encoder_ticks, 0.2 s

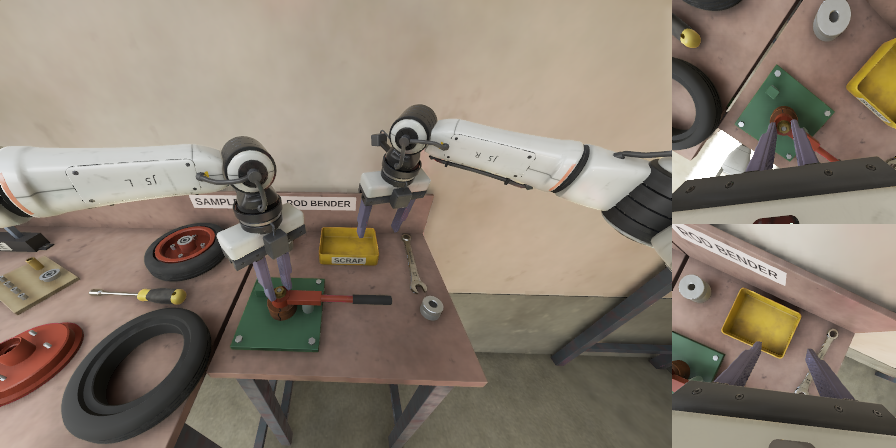R joints 97 37 -88 88 -95 86 -135, 575 -182 111, 26 3 -97, 11 -99 0, 82. L joints 104 21 -100 94 -77 84 -73, 454 60 82, 0 0 -100, 59 -81 0, 27. Torso joints 291. Base. Camera 156 -13 455, 79 -12 -60, -15 -99 0
3147,2466,1050,3048,962,3023,515,82,3234,2292,910,3118,1170,3009,1214,27,291,0,0,2048

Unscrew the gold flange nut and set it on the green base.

3147,2466,1050,3049,962,3023,515,82,3214,2294,936,3119,1151,3030,901,27,291,0,0,2048
